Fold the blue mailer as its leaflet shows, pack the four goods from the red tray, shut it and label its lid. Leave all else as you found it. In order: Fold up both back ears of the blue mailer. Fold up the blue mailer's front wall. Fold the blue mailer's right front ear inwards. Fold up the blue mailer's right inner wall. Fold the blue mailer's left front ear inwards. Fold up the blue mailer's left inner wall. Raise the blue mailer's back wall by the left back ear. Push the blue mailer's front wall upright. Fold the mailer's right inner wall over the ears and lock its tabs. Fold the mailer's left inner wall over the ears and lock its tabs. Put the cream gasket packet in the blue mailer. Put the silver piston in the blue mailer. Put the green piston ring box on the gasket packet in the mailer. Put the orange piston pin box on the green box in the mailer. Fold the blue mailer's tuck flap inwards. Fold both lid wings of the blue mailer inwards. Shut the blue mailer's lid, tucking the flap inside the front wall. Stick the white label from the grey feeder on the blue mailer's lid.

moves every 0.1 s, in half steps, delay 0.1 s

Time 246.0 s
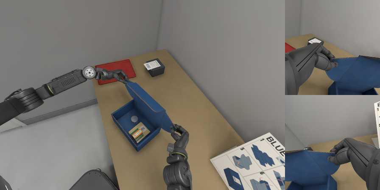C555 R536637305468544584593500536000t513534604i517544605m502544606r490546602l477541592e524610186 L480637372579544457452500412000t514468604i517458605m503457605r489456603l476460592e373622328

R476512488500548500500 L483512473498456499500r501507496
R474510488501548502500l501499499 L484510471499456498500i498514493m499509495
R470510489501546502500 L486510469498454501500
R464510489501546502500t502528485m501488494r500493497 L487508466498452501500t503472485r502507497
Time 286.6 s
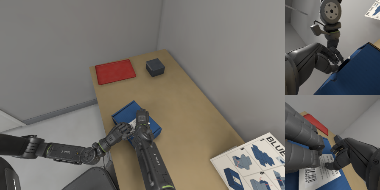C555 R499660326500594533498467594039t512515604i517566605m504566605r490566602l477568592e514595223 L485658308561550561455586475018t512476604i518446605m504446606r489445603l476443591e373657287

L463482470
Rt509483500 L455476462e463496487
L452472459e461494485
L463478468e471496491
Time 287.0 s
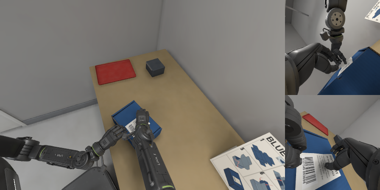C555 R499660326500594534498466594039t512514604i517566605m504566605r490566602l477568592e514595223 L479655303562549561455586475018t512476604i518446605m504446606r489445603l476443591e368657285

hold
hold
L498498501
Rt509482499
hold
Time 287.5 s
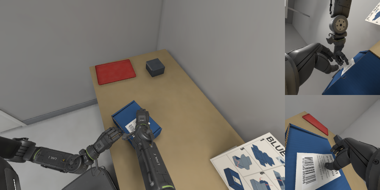C555 R499660326500594534498466594039t512514604i517566605m504566605r490566602l477568592e514595223 L475653300562549561455586475018t512476604i518446605m504446606r489445603l476443591e364656284

R496510499 L490496509t500506500i500494500m500493499r500493500l500494500
R494498500 L472488526t500512500i500488500m500488499r500489500l500488500
R485490491 L455478543t500516500i500483500m500485500r500484500l499484500
R469488477t506486499 L445472551t500516500i500484500m500485500r500487500l501487500
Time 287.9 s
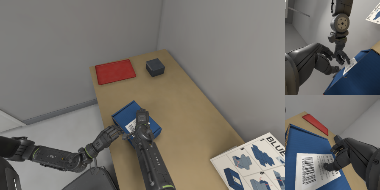C555 R499659326499594533498467594045t517508604i517566605m504566605r490566602l477568592e514595223 L473652302561550561455586475033t512483604i518438605m504438605r489437603l476435592e362656285

R458490465t503495499 L441472552m500489500r500489499
R454494458t495508501e509520465 L441472552
R464502464t492513501e506518474 L443472552l500498499
R476514477t492513501 L444472554
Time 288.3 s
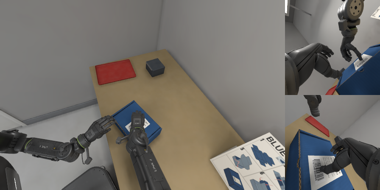C555 R492658321499594534498466594051t519502604i517566605m504566605r490566602l477568592e515598218 L464647311562550561455586475059t512496604i518425605m504425605r489425602l477425592e353652291

R489520490 L444472554
R495520497 L444472554
R498514499 L453476543e455456541
L470486526
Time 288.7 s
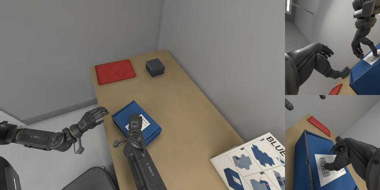C555 R490660319499594534498466594041t513513604i517566605m504566605r490566602l477568592e515600216 L455642320562550561455586475060t512497604i518425605m504424605r489424602l477426592e343645299

hold
L497500505
hold
hold
hold
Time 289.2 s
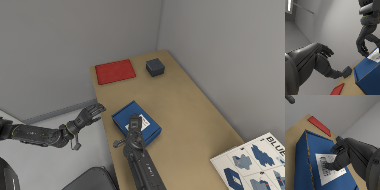C555 R490660318499594533498467594039t512514604i517566605m504566605r490566602l477568592e515600216 L452641323562549561455586475060t512497604i518425605m504424605r489424602l477426592e340641302

hold
hold
Rt501498500 L501502502
hold
L501502502
R501510502t501497501
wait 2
R501498502t501490501i500506500m500506500r500506500l500506500
R502484499t501484500i500510500m500510500r500510500l500510499
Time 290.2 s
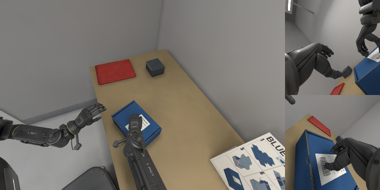C555 R490660319499594533498467594039t513514604i517566605m504566605r490566602l477568592e515600217 L452641323562549561455586475060t512497604i518425605m504424605r489424602l477426592e340641302

R508456483t501482500r500509500
R519432460t500484499
R530422432t499498499
R539432413t499505500
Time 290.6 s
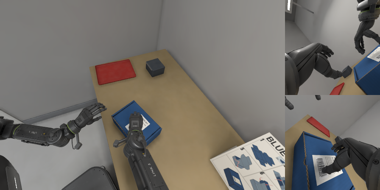C555 R492655317500594534498466594065t514497604i518575605m504575605r490576602l476578591e517596214 L452642324562550561455586475060t512497604i518425605m504424605r489424602l477426592e340641302

R547444403e524436403
R552452400e518432400
R554456397t500502500
R551458400
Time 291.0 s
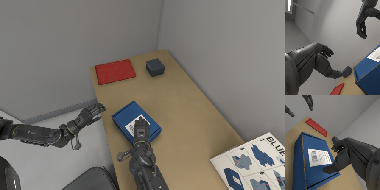C555 R499645302500594534498466594061t513502604i517576605m504576605r490576602l476578591e521586198 L452642323562549561455586475060t512497604i518425605m504424605r489424602l477426592e340641302

R535470427
hold
R505494486
hold
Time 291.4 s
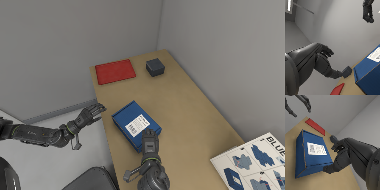C555 R506640290500594535498465594060t513503604i517576605m504576605r490576602l476578591e521579185 L452641323562549561455586476060t512497604i518425605m504424605r489424602l477426592e340641302

hold
hold
hold
hold
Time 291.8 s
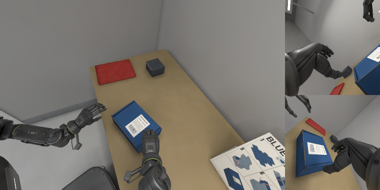C555 R506640289499594534498466594060t513503604i517576605m504576605r490576602l476578591e521578185 L452642323562549561455586475060t512497604i518425605m504424605r489424602l477426592e340641302

hold
hold
hold
hold
